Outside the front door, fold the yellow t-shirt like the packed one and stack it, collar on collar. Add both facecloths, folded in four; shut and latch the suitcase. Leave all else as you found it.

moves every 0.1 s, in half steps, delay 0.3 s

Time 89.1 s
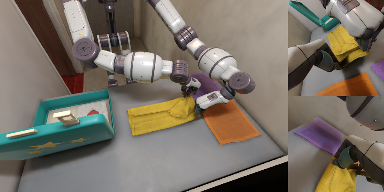C550 R571651383501600500597499524000t522546654i526564655m509556579e435590391 L580653351500600500597500524000t522453654i525434655m509444579e570600456

R476466494502500496500 L476466494502500496500
R475464492502498496500 L473466492502500496500
R471464492502498496500 L469464492502498496500
R469462492502498496500 L465464491502498496500
R463464491502500496500 L463464491502500496500
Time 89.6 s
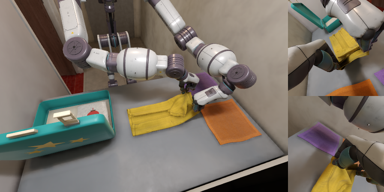C550 R565642382504600501597496525000t522546654i526564655m509556579e427587387 L574643350504600501597496525000t522453654i525434655m509444579e570600456

R459464491502500494500 L459464489502500496500
R455466489502500494500 L455464487500500494500
R451470486502500494500e445492486 L451468486502500494500
R449474486502500494500 L449472486502500494500
R445480484504500494500 L445480486502500494500
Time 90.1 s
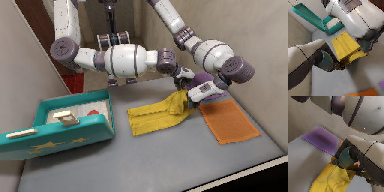C550 R555632379509600502596491525000t522546654i526564655m509556579e414586384 L564634347509600502596491526000t522453654i525434655m509444579e568600453

R443486484504500494500 L443486486502500494500
R441488484502500494500 L441488484502500494500
R439490485502500494500 L439488483502500494500
R439496483502500494500 L439494483503500492500
R441500482504500494500 L441498484503500492500
